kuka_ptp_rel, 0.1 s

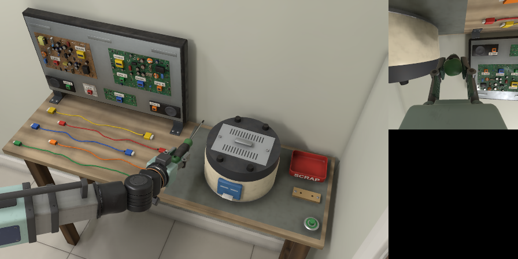R joints 47 76 27 68 71 -41 95, 629 -406 108, 92 -7 -39, 7 100 0, 32. Torso joints 582. Base. Camera -15 -709 986, 63 25 -73, 37 -93 0

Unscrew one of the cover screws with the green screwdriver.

PTP_REL {A1 0.00, A2 -0.09, A3 0.1, A4 0.1, A5 0.09, A6 0.03, A7 -0.12}
GRIP(0.0)
SET_torso({t1 10.0})
